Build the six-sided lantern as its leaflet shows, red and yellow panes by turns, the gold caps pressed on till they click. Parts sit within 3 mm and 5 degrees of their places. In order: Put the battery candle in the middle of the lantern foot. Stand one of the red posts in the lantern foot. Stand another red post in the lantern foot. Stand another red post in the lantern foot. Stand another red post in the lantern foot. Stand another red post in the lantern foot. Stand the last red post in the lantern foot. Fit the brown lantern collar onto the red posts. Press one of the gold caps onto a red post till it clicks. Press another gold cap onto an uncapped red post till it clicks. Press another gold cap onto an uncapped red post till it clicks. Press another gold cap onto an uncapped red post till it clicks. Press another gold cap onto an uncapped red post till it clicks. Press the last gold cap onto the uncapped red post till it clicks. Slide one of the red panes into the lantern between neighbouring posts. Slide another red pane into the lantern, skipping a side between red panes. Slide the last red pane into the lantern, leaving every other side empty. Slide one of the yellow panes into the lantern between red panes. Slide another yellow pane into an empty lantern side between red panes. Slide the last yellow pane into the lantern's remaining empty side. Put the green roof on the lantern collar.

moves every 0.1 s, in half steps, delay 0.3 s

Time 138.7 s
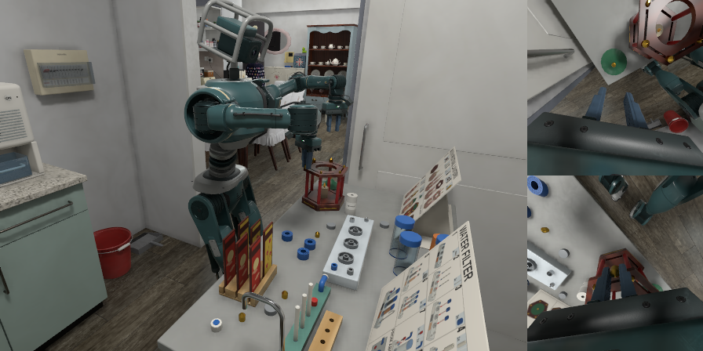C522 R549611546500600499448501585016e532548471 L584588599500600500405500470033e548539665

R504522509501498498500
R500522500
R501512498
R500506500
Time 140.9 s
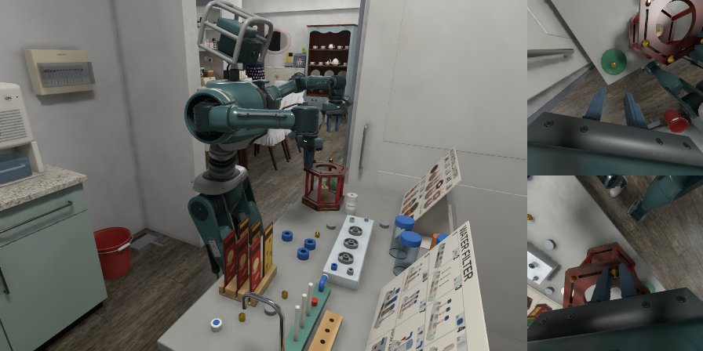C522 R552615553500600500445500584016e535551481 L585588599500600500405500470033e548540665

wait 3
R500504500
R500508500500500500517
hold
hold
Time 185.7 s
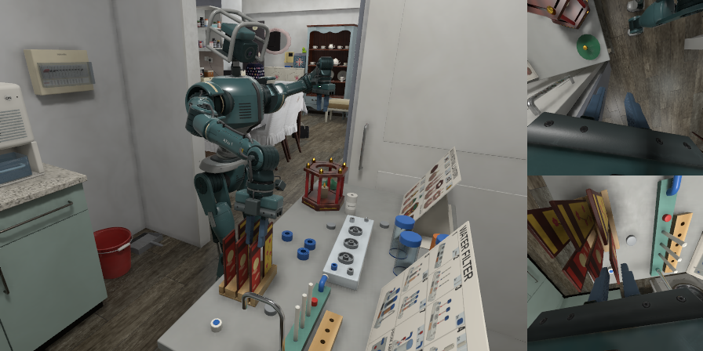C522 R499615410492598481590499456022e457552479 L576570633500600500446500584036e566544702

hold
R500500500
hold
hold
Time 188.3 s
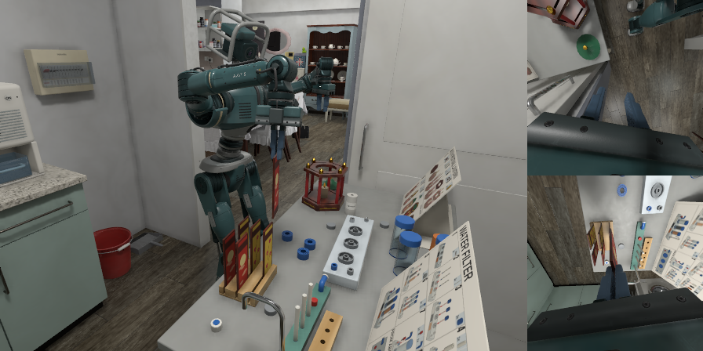C522 R513566436496598479597498475004e451528483 L576570633500600500446500584036e566544702

R559502606500480500500e528486508
R559500606503482499500e533484511
R560500604503482499500e541484514
R558502603500480500500e549486517
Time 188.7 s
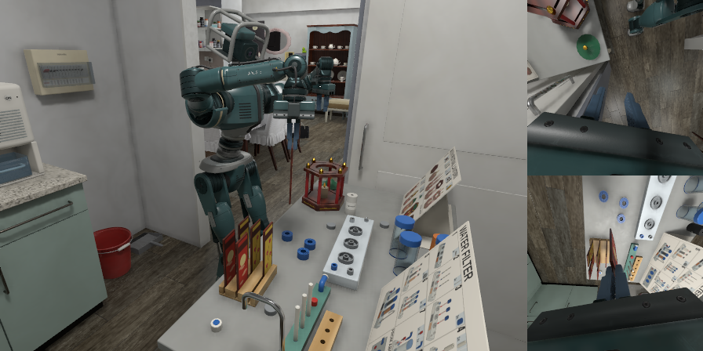C522 R525566458499598478599499490004e453526484 L576570633500600500446500584036e566544702

R558500603500480500500e551486520
R558500603500480500500e556488524
R558500603501480498500e558488527
R558500603503480499500e561488531
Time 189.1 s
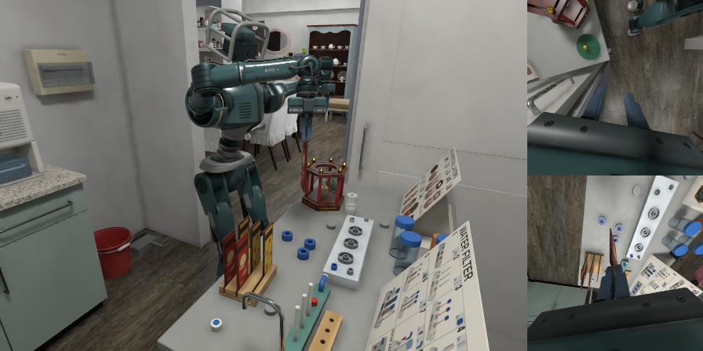C522 R538566479502598479600499504004e461523486 L576570633500600500446500584036e566544702

R558498603500480500500e565490536
R556500602500482500500e566490542
R558500603500482500500e566492549
R558500603500480500500e566494553
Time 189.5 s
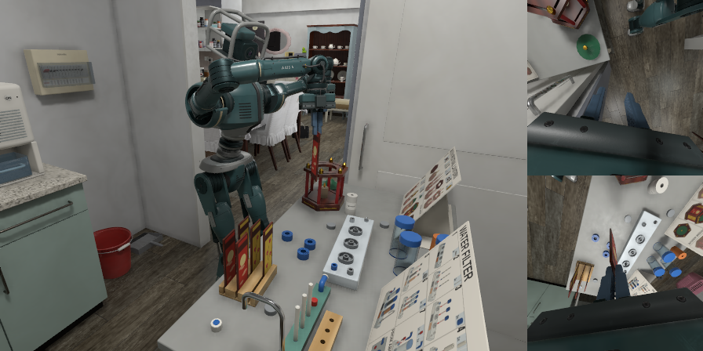C522 R550566501505598480598499518004e473520492 L576570633500600500446500584036e566544702

R558500603500480500500e567496559
R558500603501480498500e565498562
R556500602501480498500e562502567
R557500605501480498500e561504576
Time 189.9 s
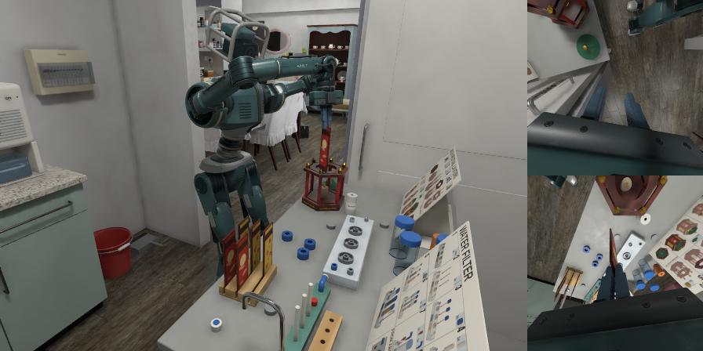C522 R562566522507598480595500531004e488518502 L576570633500600500446500584036e566544702

R557500605500480500500e560506585
R558500603500482500500
R555502596498482499500
R544510577499486497500
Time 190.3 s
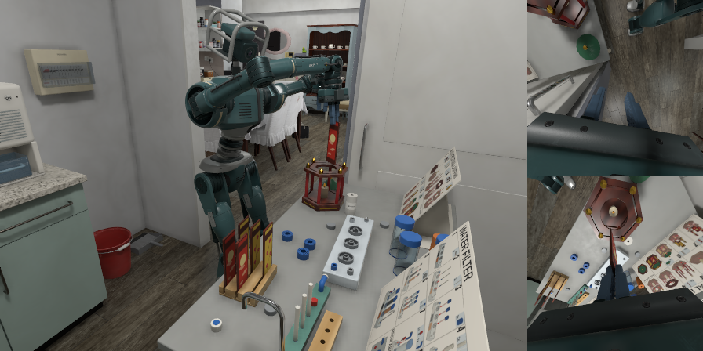C522 R574566544510598482590499544004e501519516 L576570633500600500446500584036e566544702

R531520555501490498500
R517530530
R508532510
R500526500
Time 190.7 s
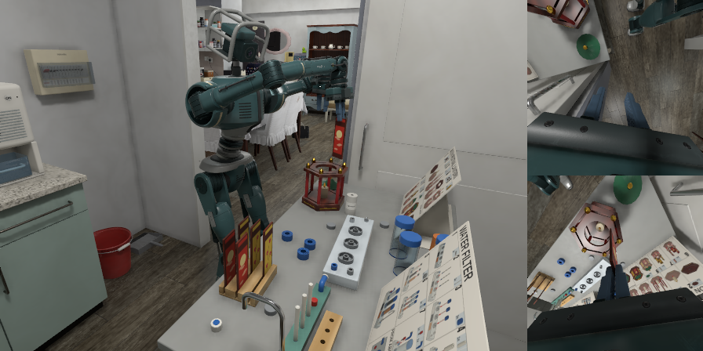C522 R584567562512598483584500554004e511522534 L576570634500600500446500584036e566544702

R498514499
R500506500
hold
hold
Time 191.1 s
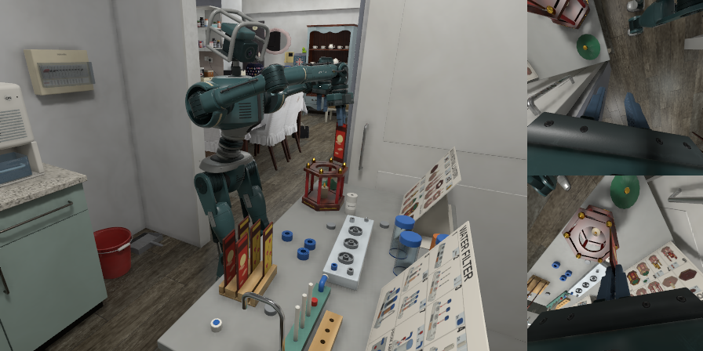C522 R585573564512598483584499555004e514525537 L576570633500600500446500584036e566544702

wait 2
R498506499
R498512499
R498520499e499500497
R498522499
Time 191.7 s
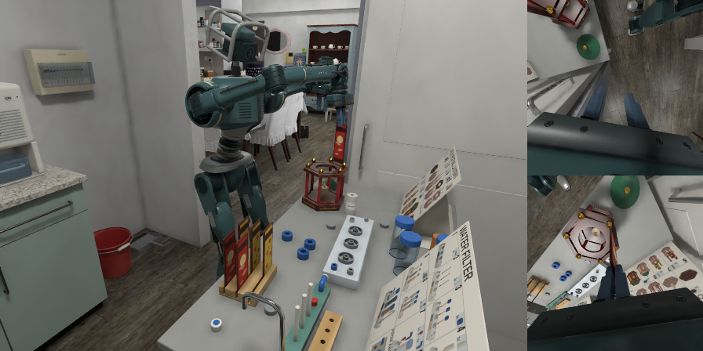C522 R585573564512598483584499555004e514526537 L576570633500600500446500584036e566544702

R498514499
R500506500499498502500
hold
R500500500500500500500
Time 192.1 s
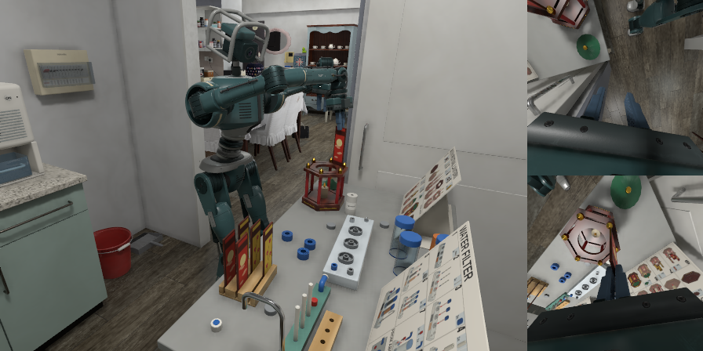C522 R585577564512598483584499555004e514526536 L576570633500600500446500584036e566544702

hold
hold
R500520500
R500542500
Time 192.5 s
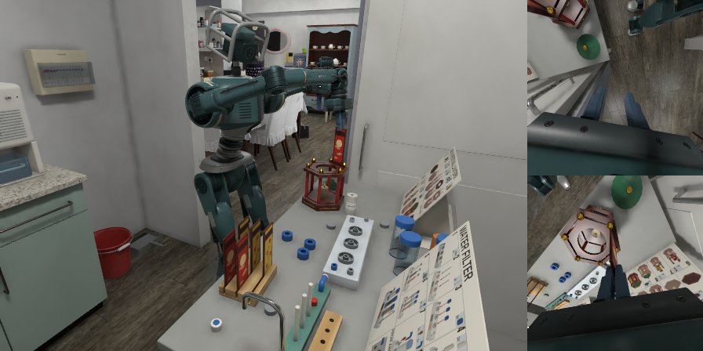C522 R585578564512598483583499555004e514527536 L576570633500600500446500584036e566544702

R500570500
R502586501
R502596501
R500592500e509540496
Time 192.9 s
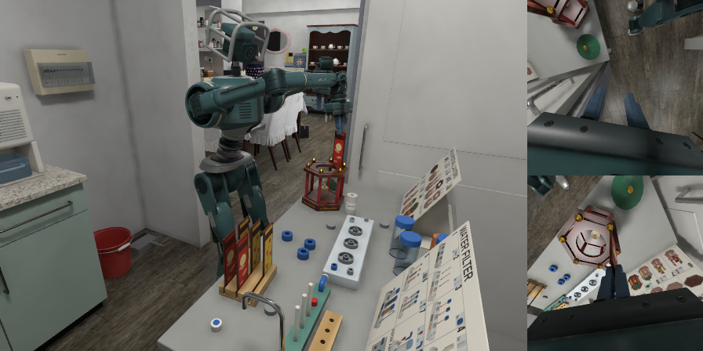C522 R585583564512598483583499555004e514528535 L576570633500600500446500584036e566544702

R499580502e507532500
R500560500
R500544500
R500534500
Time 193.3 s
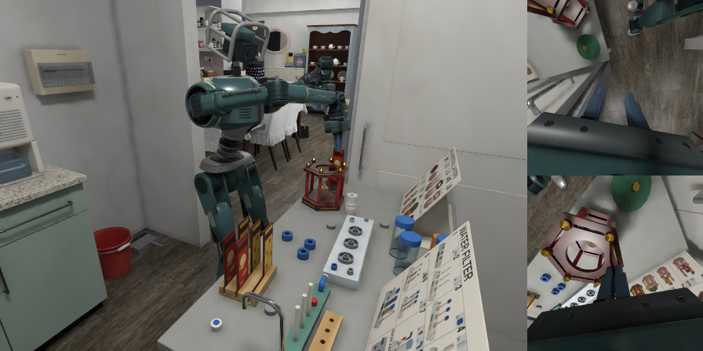C522 R585602564512598483583500555004e516537533 L576570633500600500446500584036e566544702

R500528500
R500524500
R500516500
hold
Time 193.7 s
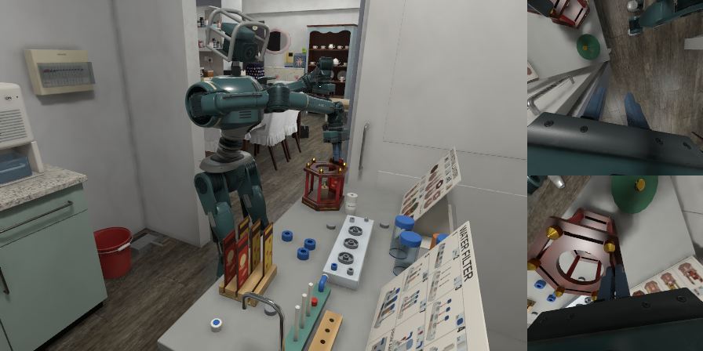C522 R586611564512598483584500555004e517543534 L576570633500600500446500584036e566544702

hold
R500500500500500500518
hold
hold
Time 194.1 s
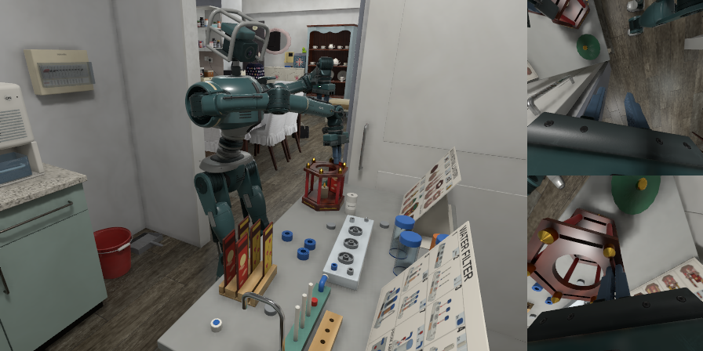C522 R586614564512598483584499555004e517545534 L576570633500600500446500584036e566544702

hold
R500496500
R500480500
R499464497500498500500
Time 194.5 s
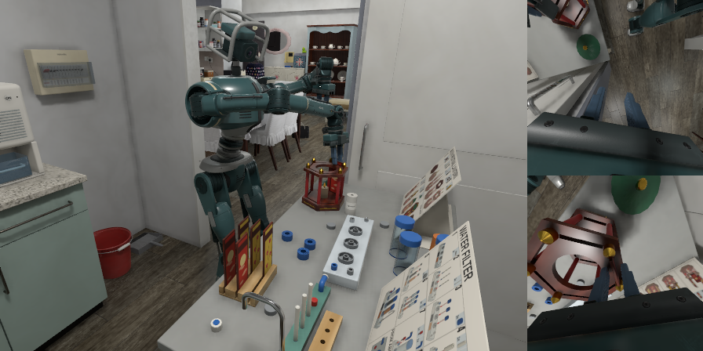C522 R586614564512598483584499555022e517545534 L576570633500600500446500584036e566544702

R491456485500492500500
R480460468502484501500
R465470443501474503500e463470427
R454478423502466504500e449472409
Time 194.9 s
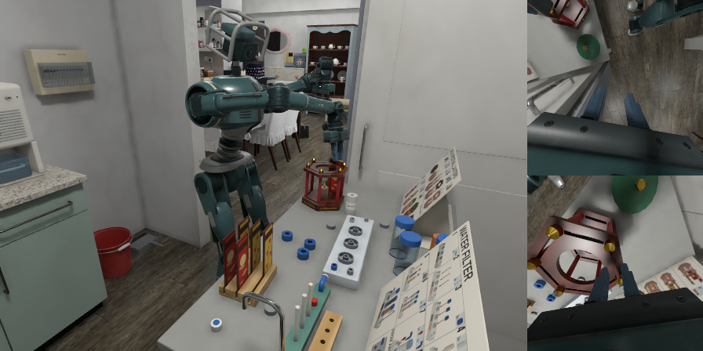C522 R585609564512598483583499556022e517543533 L576570633500600500446500584036e566544702

R443486410502464504500e436480398
R439492405502462504500e430486401
R438496404502462504500e424496407
R439498405502462504500e422500418
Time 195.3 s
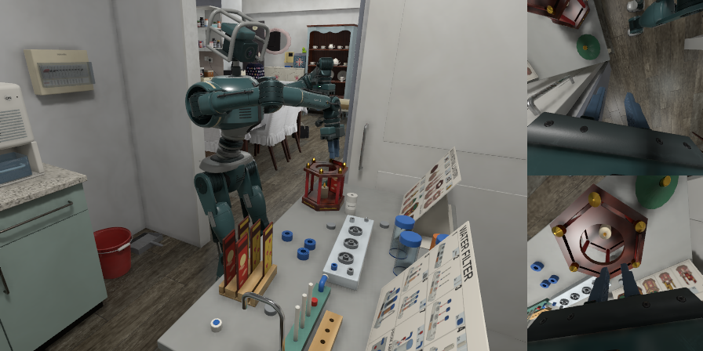C522 R578603551514598487570500571022e510537520 L576570633500600500446500584036e566544702

R439500402502460504500e418504424
R440500403501460506500e420508435
R439500405501462506500e418508443
R439502405501462506500e419512452
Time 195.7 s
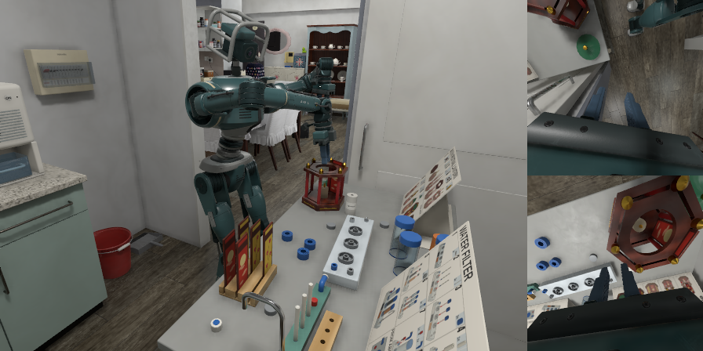C522 R565602531515598492548500588022e495535500 L576570633500600500446500584036e566544702

R439500402500462504500e416512457
R437502401500460504500e416510464
R438500404500460504500
R439500402500460504500
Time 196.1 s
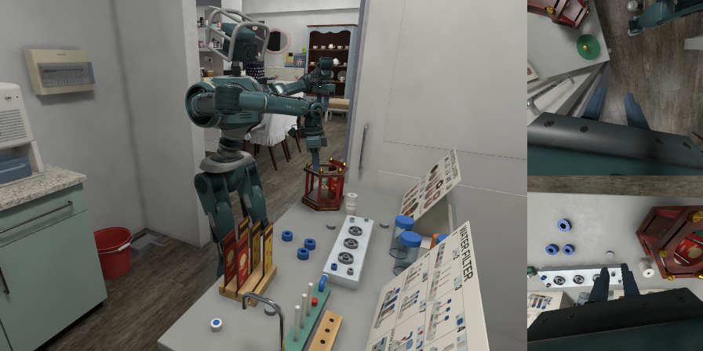C522 R552602511514599497521500598022e477537488 L576570633500600500446500584036e566544702

R439500402500462504500
R437502401498460506500
R437502401497460505500e446506492
R439500402498460503500
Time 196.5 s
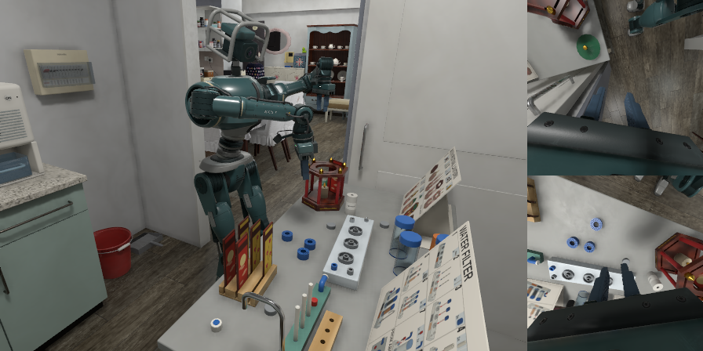C522 R539602491512599501493500600022e460540481 L576570633500600500446500584036e566544702

R439500402498460503500
R439500402497460505500
R437502401497460505500
R439500402498462503500e479506499
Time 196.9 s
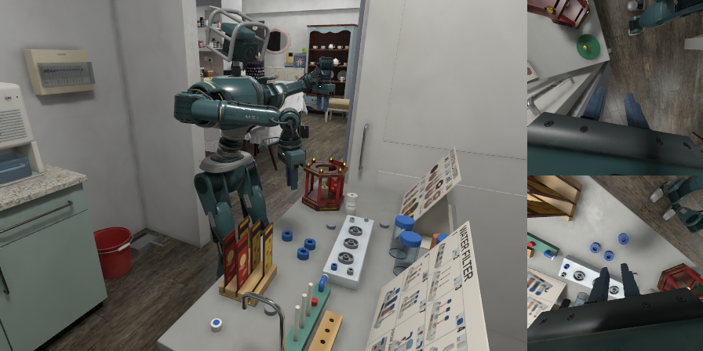C522 R526602470509600503466500594022e448542479 L576570633500600500446500584036e566544702

R439500402496462502500e487502499
R439500402495460504500e493504500
R437502401495460504500e500504500
R437504401496460502500
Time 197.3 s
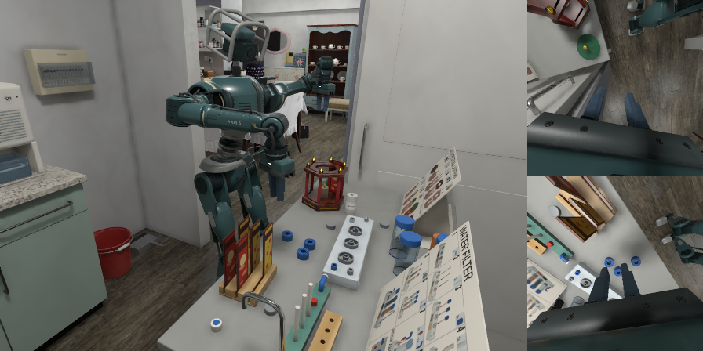C522 R513603450505600504441500581022e442545479 L576570633500600500446500584036e566544702

R439506402496460502500
R443508407495462504500
R455512425496468502500
R469518445496476502500
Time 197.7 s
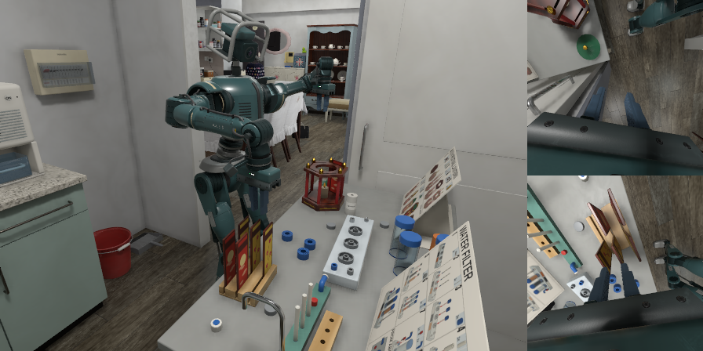C522 R499603430503600502421501561022e442545479 L576570633500600500446500584036e566544702

R484524469
R496528488497494501500
R499524497
R500514500
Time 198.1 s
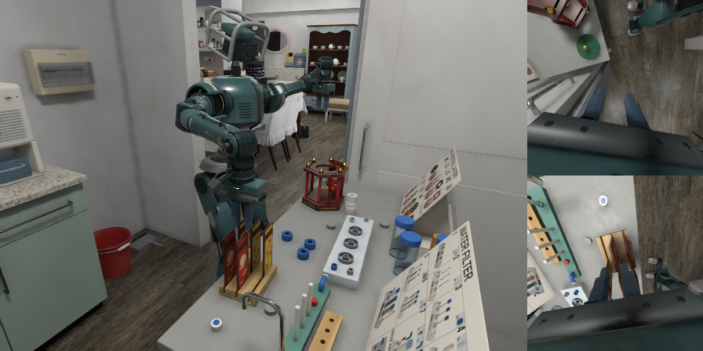C522 R491606416501600501410501544022e449549478 L576570633500600500446500584036e566544702

hold
hold
hold
hold
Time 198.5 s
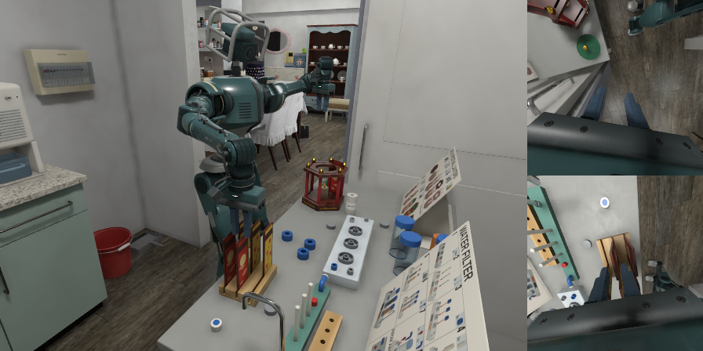C522 R490610415501600500410501543022e450551478 L576570633500600500446500584036e566544702

hold
R501516498
R501530498
R501532498
R500522500
R500510500
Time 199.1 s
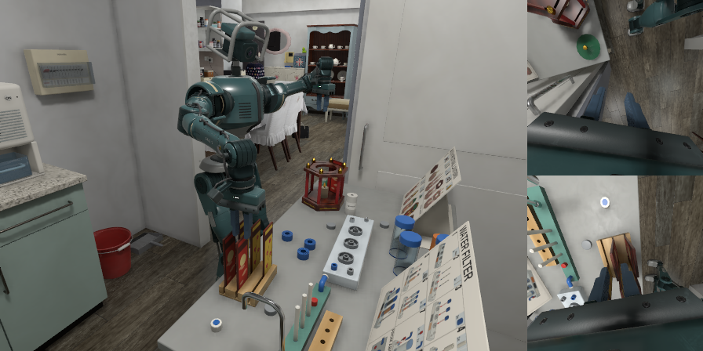C522 R491612415501600500410501543022e450551478 L576570633500600500446500584036e566544702

hold
hold
R500500500500500500478
hold
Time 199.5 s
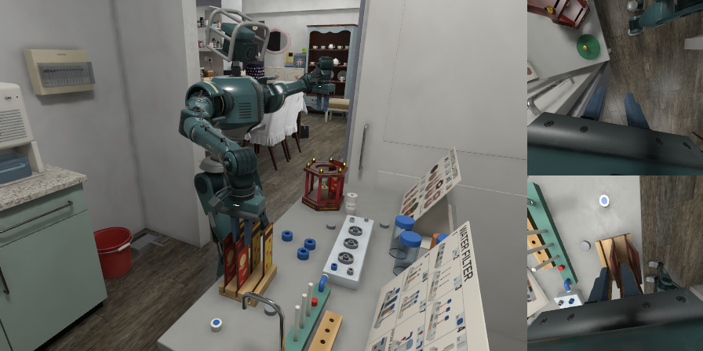C522 R491616415501600500410501543022e451554479 L576570633500600500446500584036e566544702

hold
hold
hold
hold
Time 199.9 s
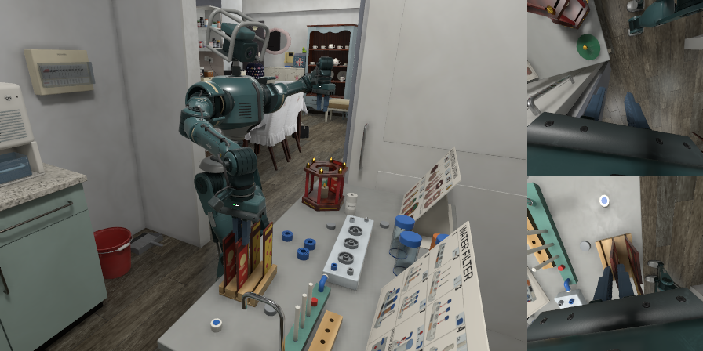C522 R491616415501600500410501543007e451554479 L576570633500600500446500584036e566544702

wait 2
R500480500
R500454500
R500424500e497460501
R500404500
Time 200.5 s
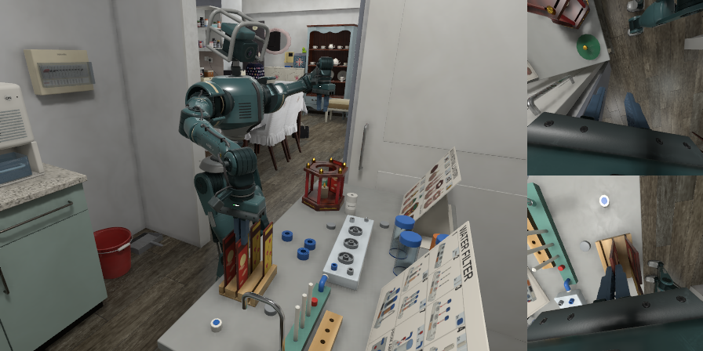C522 R491616415501600500410501543004e451554479 L576570633500600500446500584036e566544702

R500388500
R499386502
R500386500
R501390503
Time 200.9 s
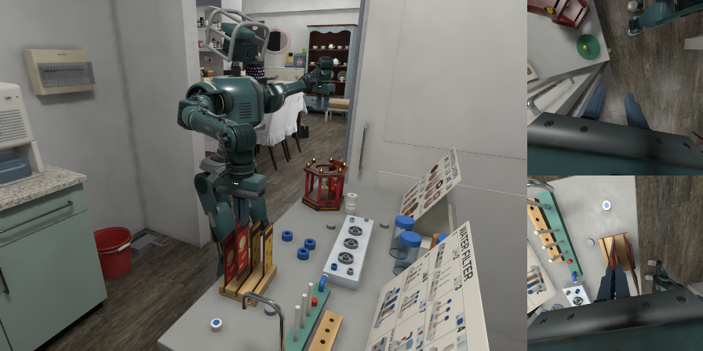C522 R490599415501600500410501543004e451547479 L576570633500600500446500584036e566544702

R505404510
R508422517
R516454531
R520476543e446482496
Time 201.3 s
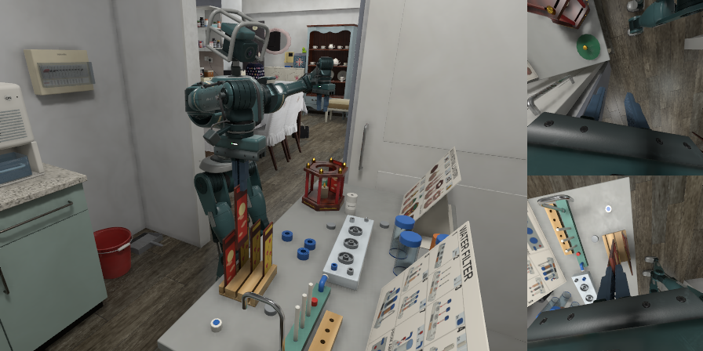C522 R490576415502600500410501543004e456538481 L576570633500600500446500584036e566544702

R521492556e438488494
R532496577e438496497
R542500598e446502496
R548500608e461500499
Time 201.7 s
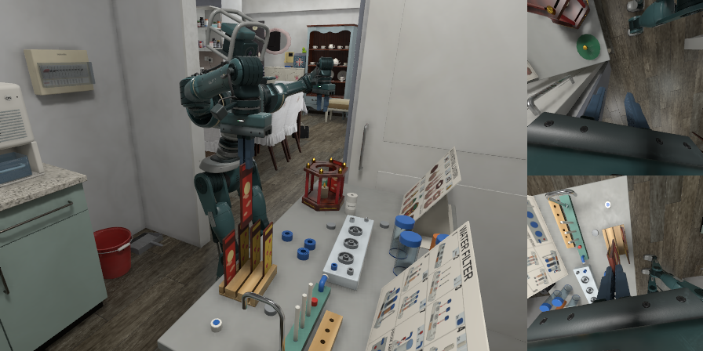C522 R494567422501600500409501542004e453532482 L576570633500600500446500584036e566544702

R547500610503502499500e477502499
R548500608e490498501
R549500609e499496502
R549500609e508492503
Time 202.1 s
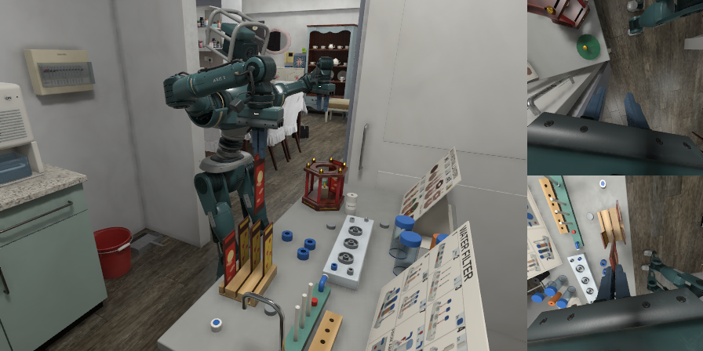C522 R502567442501600499409501542004e442531481 L576570633500600500446500584036e566544702

R549500609e517488503
R549500609e526486504
R549500609e535484505
R549500609e541484507
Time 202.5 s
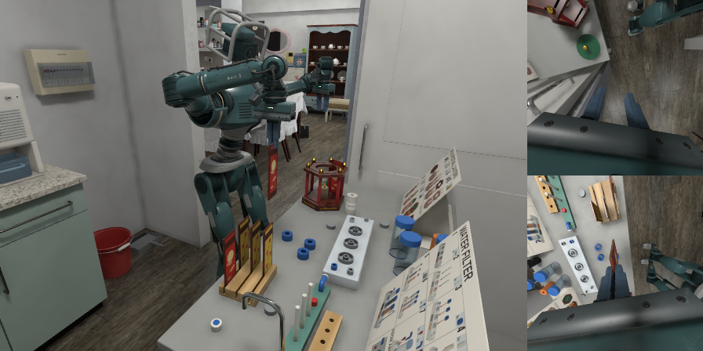C522 R512566464501600499410501543004e441531481 L576570633500600500446500584036e566544702

R548500608e546480510
R547502605
R548500608501502498500
R548500608
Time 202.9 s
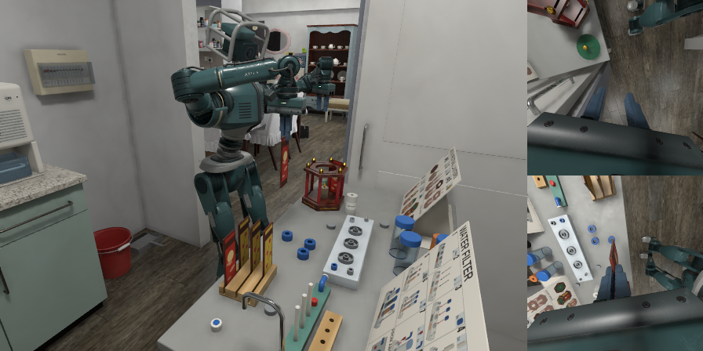C522 R522566486500600500410501543004e447527483 L576570633500600500446500584036e566544702

R548500608e567476526
R547500605e571474533
R547500605e573474539
R547500605e574478544
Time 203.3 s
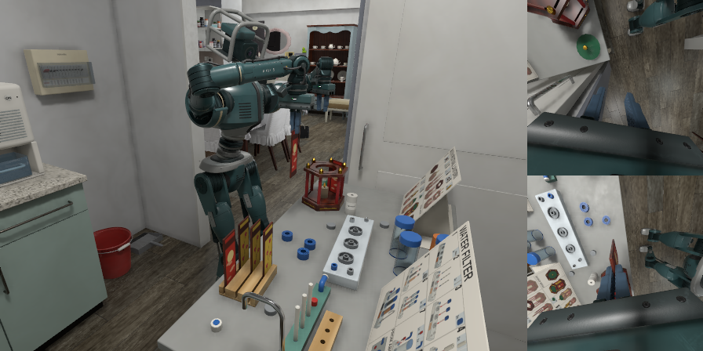C522 R532566509501600500410501544004e459523486 L576570633500600500446500584036e566544702

R548500608e575480550
R548500608e576484555
R546498607e573486560
R545500604e570490565
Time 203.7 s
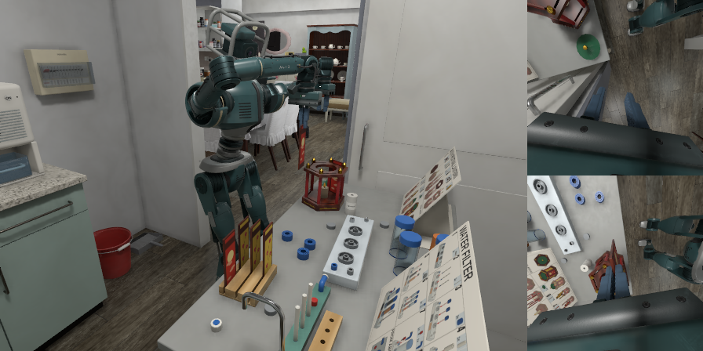C522 R542567531501600500410501544004e474518493 L576570633500600500446500584036e566544702

R544502599e564494567
R535512579e550498555
R524522555
R512530526
